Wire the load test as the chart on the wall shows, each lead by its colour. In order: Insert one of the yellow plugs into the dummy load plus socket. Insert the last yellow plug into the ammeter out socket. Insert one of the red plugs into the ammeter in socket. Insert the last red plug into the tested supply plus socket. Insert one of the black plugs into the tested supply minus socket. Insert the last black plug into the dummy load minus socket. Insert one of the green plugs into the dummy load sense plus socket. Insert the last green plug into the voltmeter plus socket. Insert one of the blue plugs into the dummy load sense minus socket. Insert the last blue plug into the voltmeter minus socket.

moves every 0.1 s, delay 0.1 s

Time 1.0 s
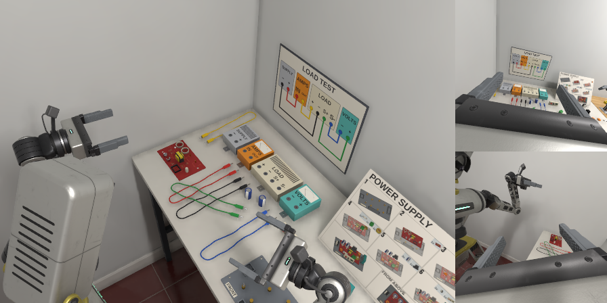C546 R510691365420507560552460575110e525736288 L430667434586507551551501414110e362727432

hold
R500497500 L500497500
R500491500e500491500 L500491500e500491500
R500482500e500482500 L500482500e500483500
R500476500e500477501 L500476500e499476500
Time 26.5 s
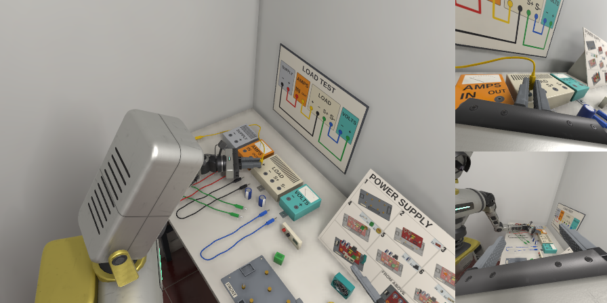C546 R547675330464507593584460536110e519720256 L532762488600500504504501400010e435753428

hold
L500508500500500501500
hold
L501501501500500500500
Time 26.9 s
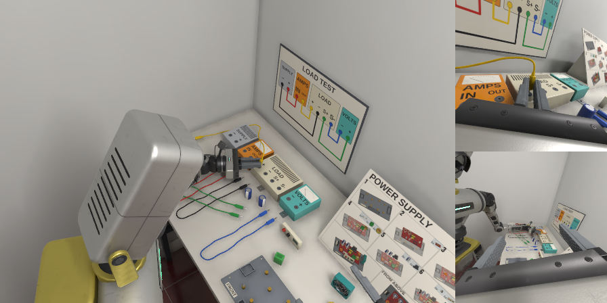C546 R547675329464507593584460536110e519720256 L532762488600498503503501400010e435753428

hold
hold
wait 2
L501511501
L501521500
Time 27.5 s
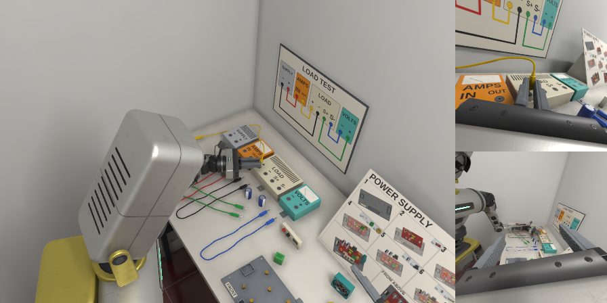C546 R547675330464507593584460536110e519720256 L532762488600498503503501400010e435753428

L501527501
L501530501
L502530501
L502529501
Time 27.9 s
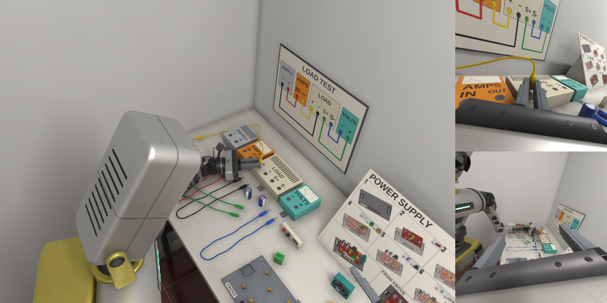C546 R546674329464507593584460536110e518720256 L531763488600491502503502400010e439753427

L502523501
L502516501
L502511501
L502506501
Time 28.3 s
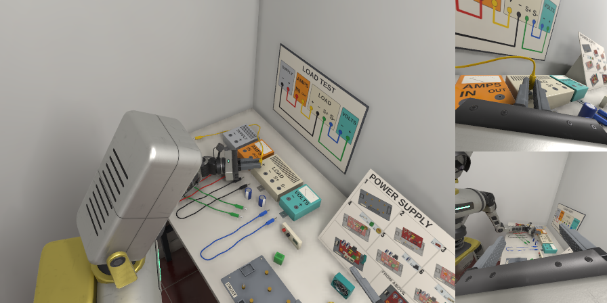C546 R546675329464507593584460536110e519720256 L531763488600493503503502400010e438754427

L502505501
hold
hold
L503516501
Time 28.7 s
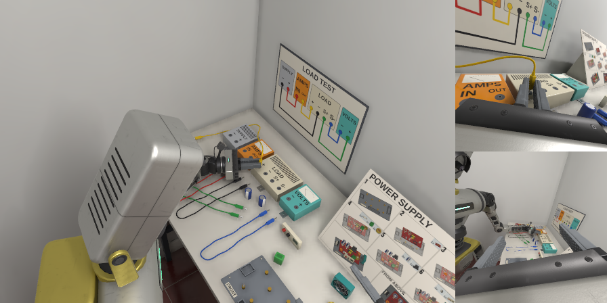C546 R547675330464507593584460536110e519720256 L531763488600496503503501400010e436754427

L503527501
L503534501
L504538501
L504539501
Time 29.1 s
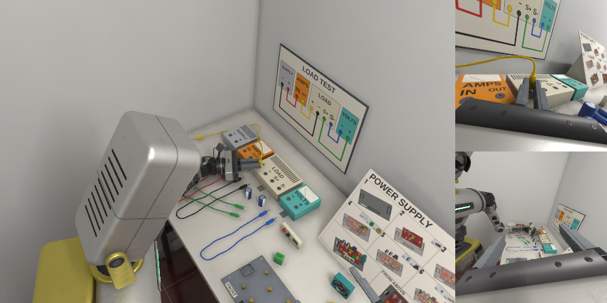C546 R546674328464507593584460536110e519719256 L531763488600493503503502400010e439753428

L503506504499500501500
L503506505
hold
hold
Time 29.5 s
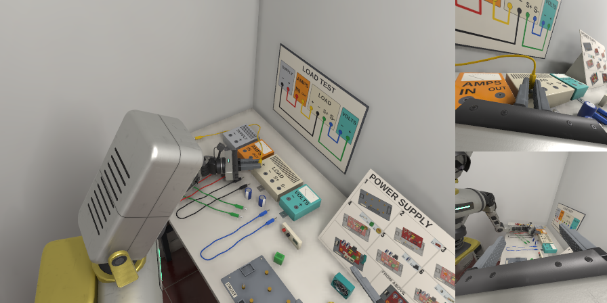C546 R547675330464507593584460536110e519720256 L531764488600495502502501400010e437753428

hold
hold
L503505504
L502504503
hold
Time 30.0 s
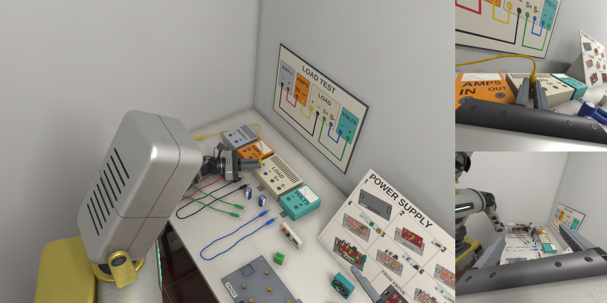C546 R546674329464507593584460536110e519720256 L531764488600495502502501400010e437753428

L501503502
L501502502
L501502501
L501505501
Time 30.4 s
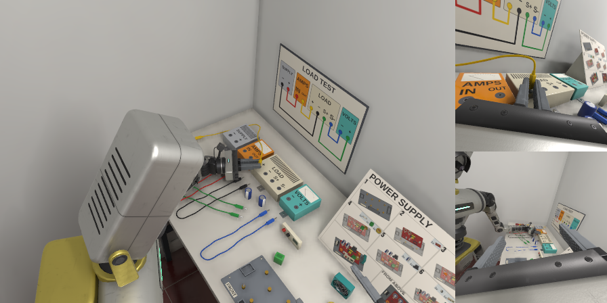C546 R547675330464507593584460536110e519720256 L531764488600495502502501400010e437753428

L501515501
L502527501
L502535501
L502541501
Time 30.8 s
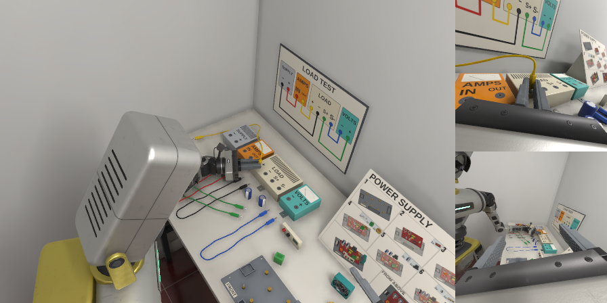C546 R546674328464507593584460536110e519719256 L531764488600494502502502400010e438753428

L501543501
L503507505499500501500
hold
hold
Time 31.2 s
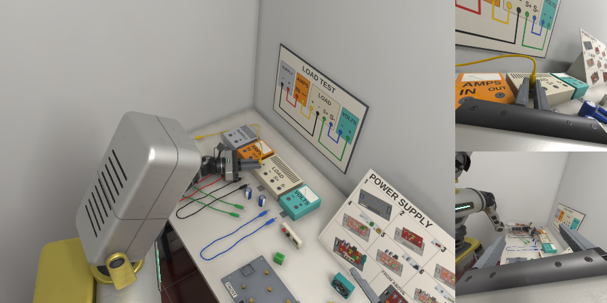C546 R547675329464507593584460536110e518720256 L531764488600495501502501400010e437753429

hold
hold
L503505504
hold
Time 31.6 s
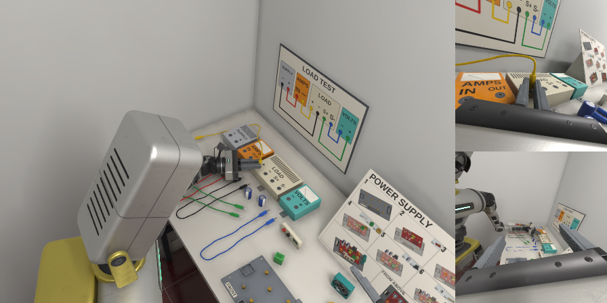C546 R546674329464507593584460536110e519720256 L531764488600495501501501400010e437753429

L502504503
hold
L501503502
L501502502
hold
L500502502501499500512
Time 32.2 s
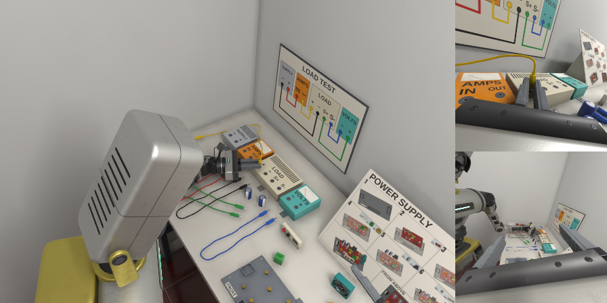C546 R547675330464507593584460536110e519720256 L531764488600495502502501400010e436753428

L500501502
L501500501500499502500
L501500500500500509500
L500499500500500516500
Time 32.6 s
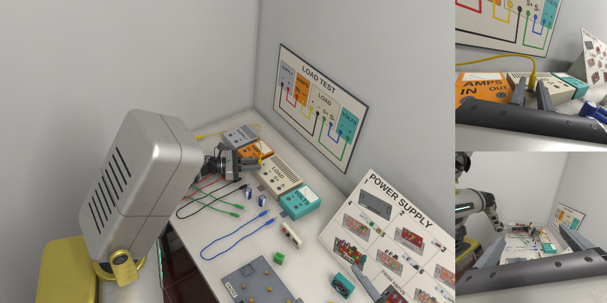C546 R547675330464507593584460536110e519720256 L531764488600497502502501400022e436753428

L499499501499500522500
L499500500499500524500
L499501500499500522500e480472532
L499501499499500517500
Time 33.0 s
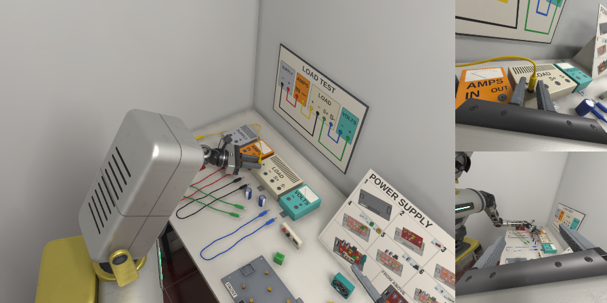C546 R547675330464507593584460536110e519720256 L531764488596527502502501400022e424745439

L499500500499500510500
hold
L500501500500500500500
hold
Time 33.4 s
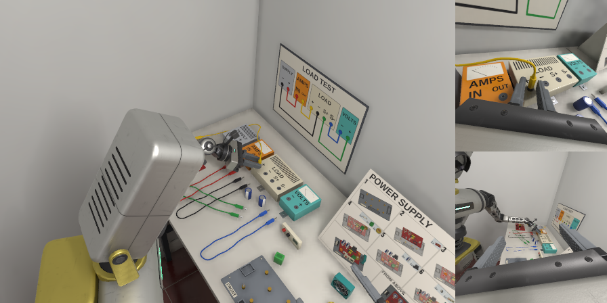C546 R547675330464507593584460536110e519719256 L531764488591542502502501400022e422739446

hold
L501500500500500500478
hold
hold
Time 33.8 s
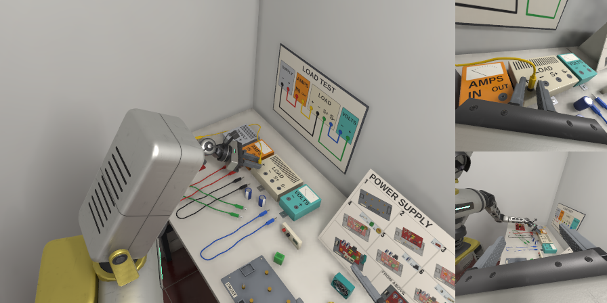C546 R547675330464507593584460536110e519719256 L531764488591542502502501400012e422739446

hold
hold
L500499501500500500509
hold
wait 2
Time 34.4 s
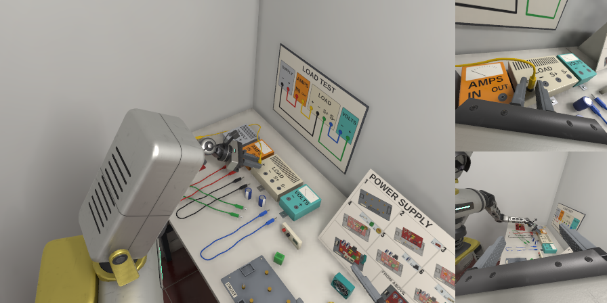C546 R547675330464507593584460536110e519719256 L531764488591542502502501400019e422739446

L500499500
L500496500
L500496500500500500481
L500498500
hold
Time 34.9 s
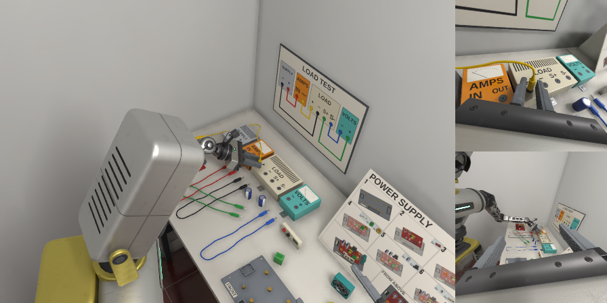C546 R547675330464507593584460536110e519719256 L531763488591542502501501400011e422738447

hold
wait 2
L500504501
L500508501501499501500
L501512501500499503500
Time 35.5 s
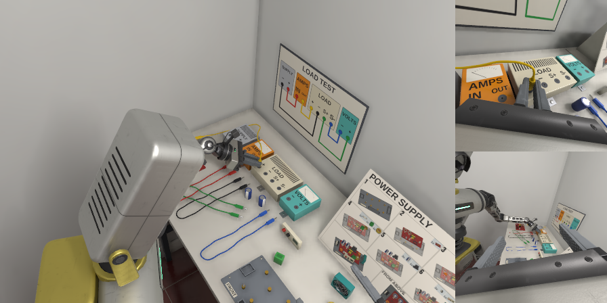C546 R547675330464507593584460536110e519719256 L531763488591542501501500400010e422738447

L501516501500500505500
L501520501500500506500
L501523501500500506500
L501523501
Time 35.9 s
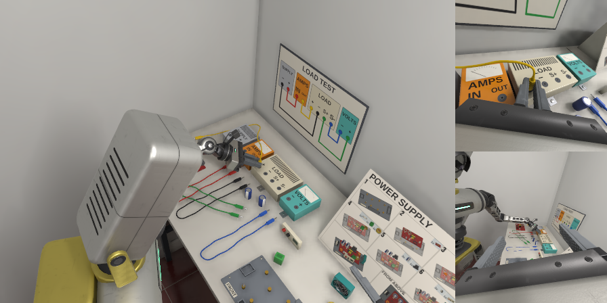C546 R546674329464507593584460536110e518719256 L531764488590544502502501400010e422738447

hold
hold
hold
L501519501
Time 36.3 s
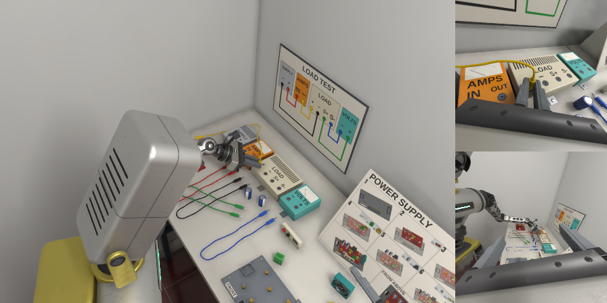C546 R546675329464507593584460536110e518720256 L531764488590544502501501400010e422738447

L500513501500499503500
L499506501500499501500
L500501501500500500500
L500497501500500499500
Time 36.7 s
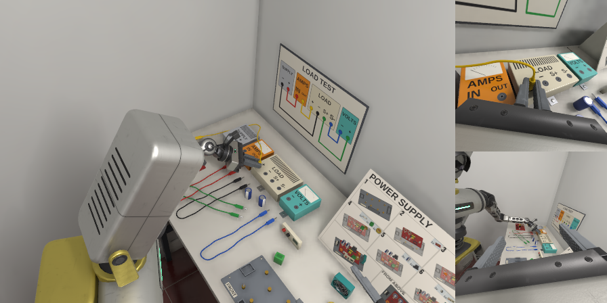C546 R547675330464507593584460536110e518720256 L531764488590543502502501400010e422738447

L500496501
L500495501
hold
hold
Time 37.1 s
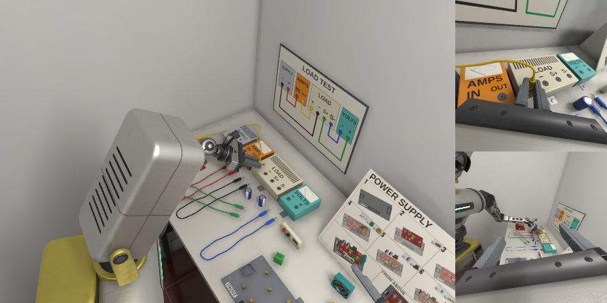C546 R547675330464507593584460536110e519719256 L531764488590543502502501400010e421738447

L499495501500500498514
L498495501
hold
hold
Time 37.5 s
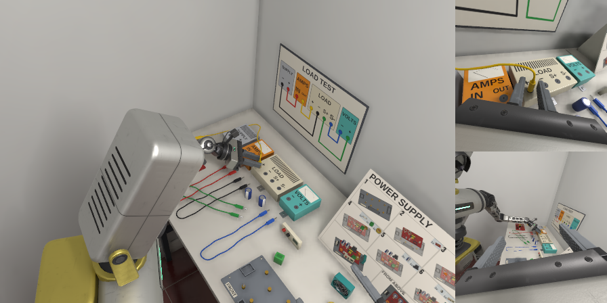C546 R547675330464507593584460536110e519719256 L531763488591542502502501400024e421738447

hold
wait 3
L500501500
hold
L500501500
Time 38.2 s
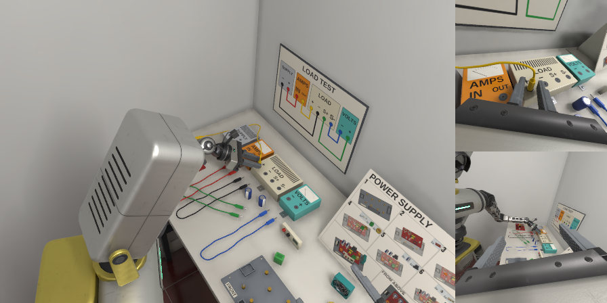C546 R547675330464507593584460536110e519719256 L531763488591542502502500400024e421738446

hold
hold
hold
L493494500
L486486500
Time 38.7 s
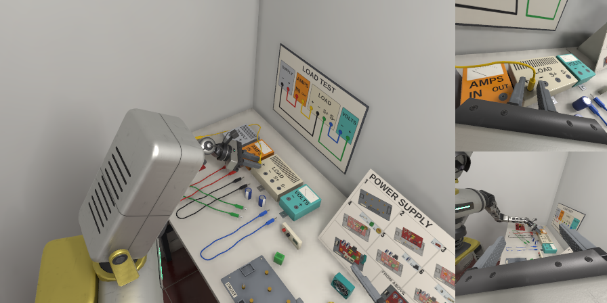C546 R547675330464507593584460536110e519719256 L531763488591542502502500400024e421738446

L477473502
L470463505500499500500
L465459511500497502500e473482502
L463460516498495505503e476480503
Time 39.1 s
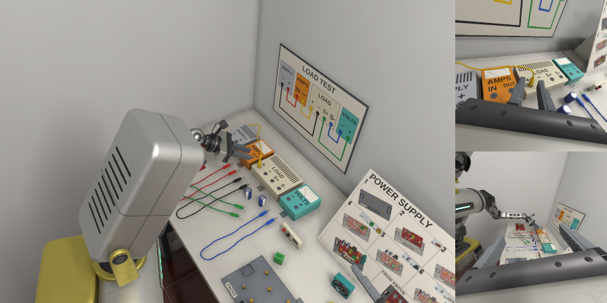C546 R547675330464507593584460536110e519719256 L519751490591542503503501400024e412734447

L460465522496491509500e478476506
L458472527495487513507e480474508
L455480532494484515500
L454487535494483515509
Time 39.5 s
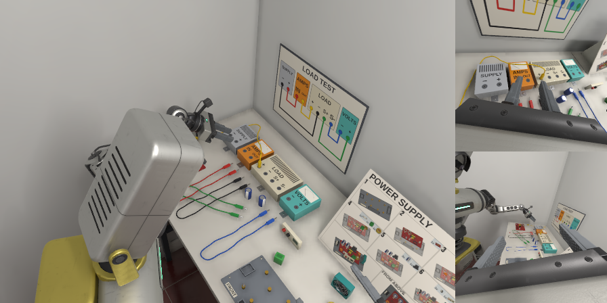C546 R547675330464507593584460536110e518719256 L502736500582556513518497402034e402724449

L453497536494484515500
L453506537493484515509
L456516536493483515500
L459525534494483515507
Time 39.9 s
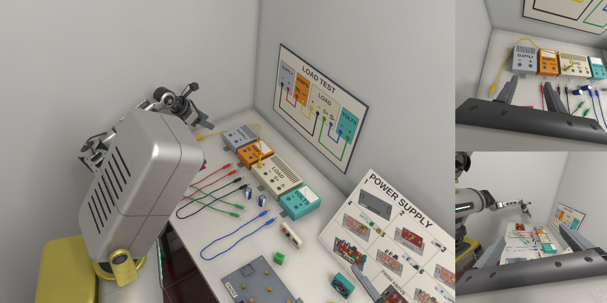C546 R547675330464507593584460536110e518719256 L482736515563574525542494410052e398716452

L466536531495484515500e508497507
L474544527494485515503e514500509
L486549520495487512500e515498511
L495549514497491509500
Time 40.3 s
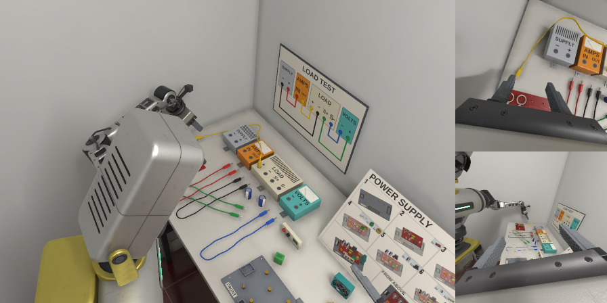C546 R547675330464507593584460536110e518719256 L469752528539587529563498422062e401713455

L500537509499495505500
L503522505
L502511502
hold
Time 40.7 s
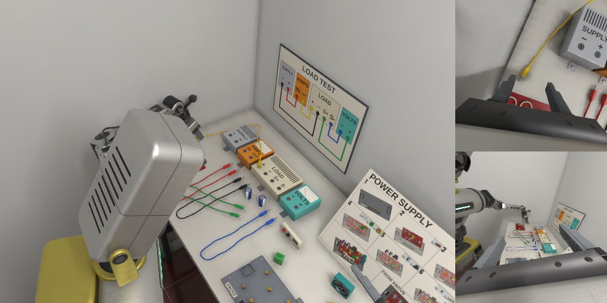C546 R547675330464507593584460536110e518719256 L469767531531590530568501427062e406712458

hold
hold
hold
L503505501
L505511503500499499500
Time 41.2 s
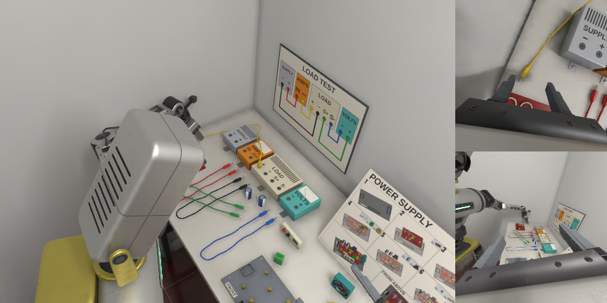C546 R547675330464507593584460536110e518719256 L469767531531590530568501426062e406713459

L508519507
L509524508500499499500
L508520507
L505513505
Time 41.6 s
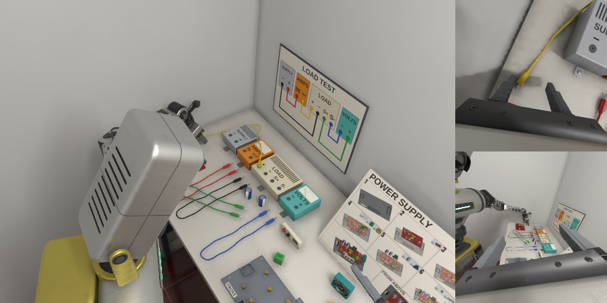C546 R547675330464507593584460536110e518719256 L472776534532590530569500427062e411714460

L502506502
hold
hold
L500500500500500500460
L500501500500500500460
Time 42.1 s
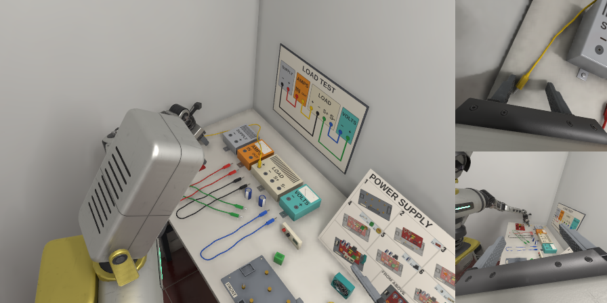C546 R547675330464507593584460536110e518719256 L473778535532590530569500427062e414714461

L500500500500500500460
L500500500500500500474
hold
hold
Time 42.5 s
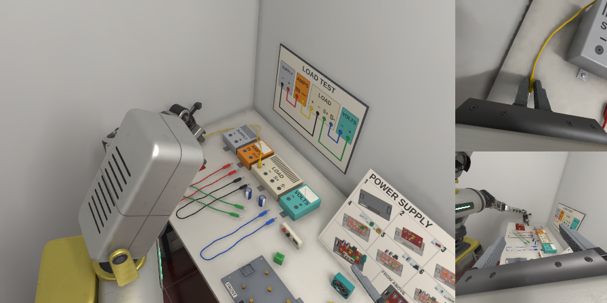C546 R547675330464507593584460536110e518719256 L473778535532590530569500427012e414714461

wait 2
L501495498
L504490494500498500500
L510487485500492500500
L517488477500484500500
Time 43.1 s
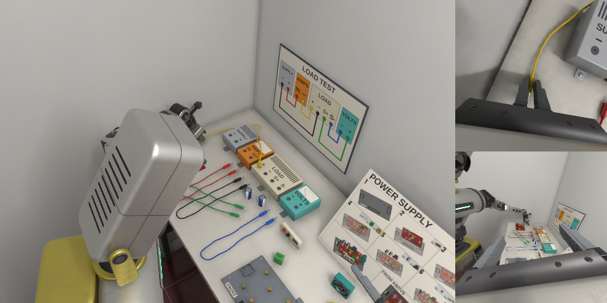C546 R547675330464507593584460536110e518719256 L474776534532590531570500428012e413714461

L521492471499474501500e500505497
L522496469499467500500e509509500
L523499469500463500500e518507504
L522502469500464500500
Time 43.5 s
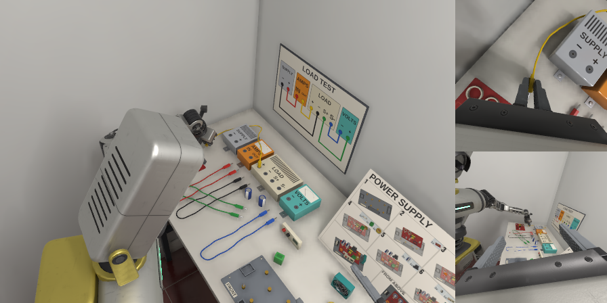C546 R547675330464507593584460536110e518719256 L482772522519590539590500457012e412715460

L521507471500467499500
L518512474500472499500
L512512483500483500500
L506511491500493500514
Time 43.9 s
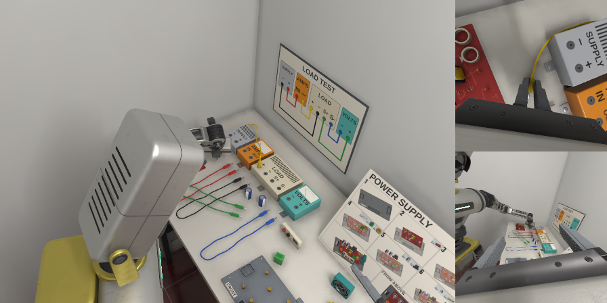C546 R547675330464507593584460536110e518719256 L491775510498590544600500504012e424720462

hold
L501502499
hold
hold
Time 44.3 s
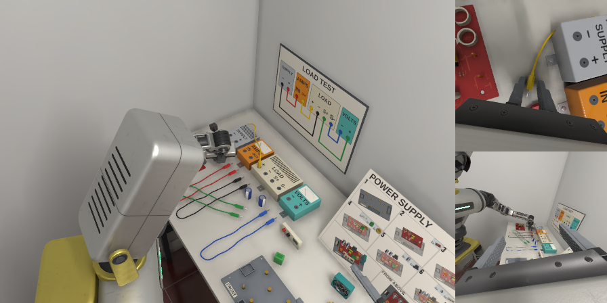C546 R547675330464507593584460536110e518719256 L492778507495590544599500510026e427722461

hold
hold
hold
L499500501
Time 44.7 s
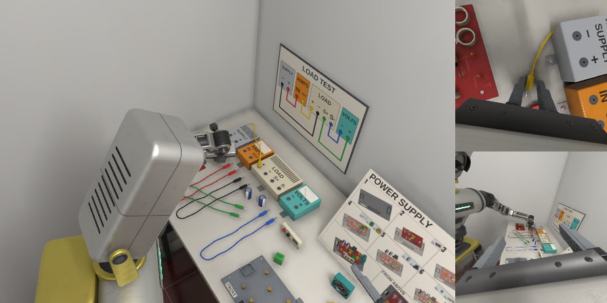C546 R547675330464507593584460536110e518719256 L493778507496590544599500510026e427722461

hold
hold
hold
L500495498
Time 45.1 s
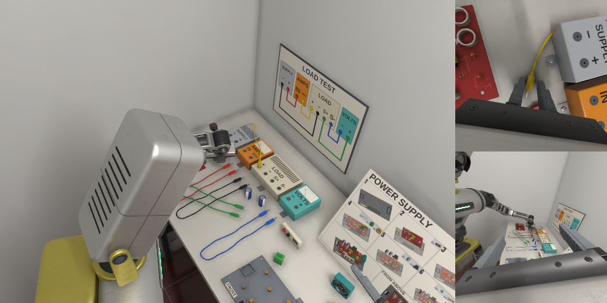C546 R547675330464507593584460536110e518719256 L492778508496590544600500510026e426722461

L500490496499500500500
L501482495492501499500
L500477496484501499500
L499474501476501499500
